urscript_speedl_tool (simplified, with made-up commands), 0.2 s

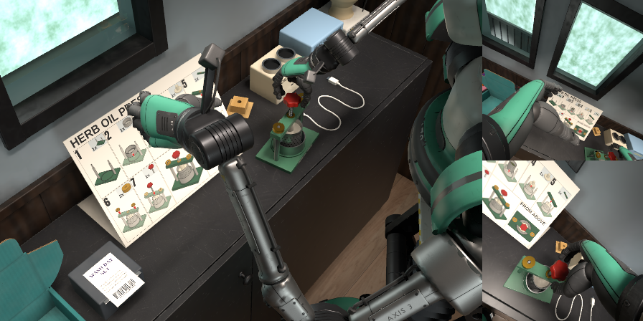R 131 965 1066, 1 100 0, -81 0 58, 52, tips 15 14 124, 24 80 126, 6 81 125, -10 40 66, -21 39 59. L -98 605 662, 15 55 82, 99 -6 -14, 96, tips 15 12 123, 21 -106 124, 4 -106 125, -13 -107 122, -28 -104 102. Base. Camera 1150, 0 75 66, 100 0 0

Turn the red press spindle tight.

right: speedl(in_tool([-0.002, -0.005, 0.000, -0.01, -0.02, -1.63]), a=5)
right: rq_move(137)
right: set_thumb([-0.002, 0.006, 0.000])
right: set_index([0.000, -0.021, 0.000])
right: set_middle([0.000, -0.026, 0.001])
right: set_ring([0.000, 0.000, 0.000])
right: set_little([0.000, 0.000, 0.000])
left: speedl(in_tool([0.000, 0.000, 0.000, 0.00, 0.00, 0.00]), a=5)
left: rq_move(0)
left: set_thumb([0.000, 0.000, 0.000])
left: set_index([0.000, 0.000, 0.000])
left: set_middle([0.000, 0.000, 0.000])
left: set_ring([0.000, 0.000, 0.000])
left: set_little([0.000, 0.000, 0.000])
set_base([0.000, 0.000, 0.00])
